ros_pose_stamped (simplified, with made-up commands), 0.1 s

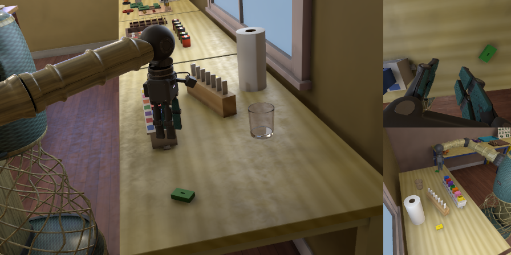R 705 -433 133, -1 0 -100, -28 -96 0, 44. Camera 801 -1383 604, -3 89 -45, 99 -2 -11
pose: {position: {x: 0.7048, y: -0.4327, z: 0.1333}, orientation: {x: 0.990, y: -0.141, z: -0.005, w: 0.000}}
gripper: {position: 0.0444}

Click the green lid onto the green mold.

pose: {position: {x: 0.7136, y: -0.4820, z: 0.1139}, orientation: {x: 0.984, y: -0.180, z: -0.003, w: 0.004}}
